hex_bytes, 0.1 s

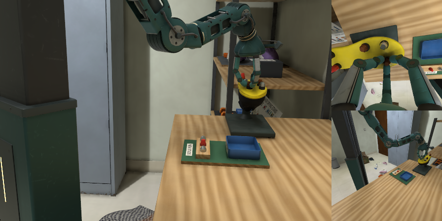R 288 201 1170, 10 99 7, -70 12 -71, 15, tips 0 -16 153, 14 8 153, -14 8 153. Base. Camera 1207, 0 25 97, 100 -1 0

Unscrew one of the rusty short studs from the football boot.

7FE8048077F88025ACFFF8007E97F68008008007E780A807800800800
